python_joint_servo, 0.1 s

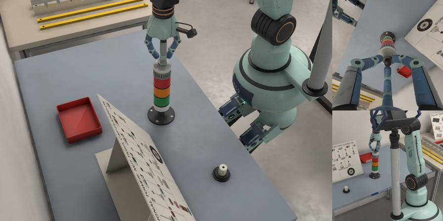R joints -8 3 93 -1 73 0, 424 56 1049, -1 0 -100, 99 14 -1, 25, tips 0 -21 147, 18 10 146, -18 10 146. Torso joints 166. Base. Camera 768 804 1712, -29 -61 -74, -91 41 2
arm.servo_j([-0.136, 0.050, 1.631, -0.021, 1.277, 0.000])
arm.gripper.move(0.025)
arm.move_thumb(0.000, -0.021, 0.147)
arm.move_index(0.018, 0.010, 0.146)
arm.move_middle(-0.018, 0.010, 0.146)
torso.move(0.166)
base.move(0.000, 0.000, 0.000)

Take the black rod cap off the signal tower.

arm.gripper.move(0.017)
arm.move_thumb(0.000, -0.016, 0.147)
arm.move_index(0.014, 0.008, 0.146)
arm.move_middle(-0.014, 0.008, 0.146)
